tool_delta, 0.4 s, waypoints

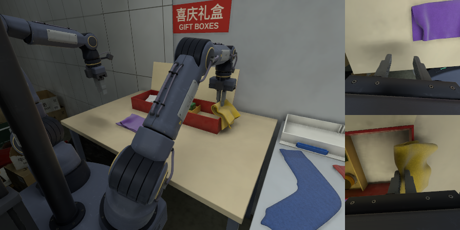R 221 316 768, 0 100 0, 82 -1 -57, 9. L -351 253 811, 6 100 6, 70 0 -71, 46. Base. Camera 433, -1 44 90, 100 3 0

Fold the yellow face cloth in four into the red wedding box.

R500471516500500500497 L500500500 B500500500
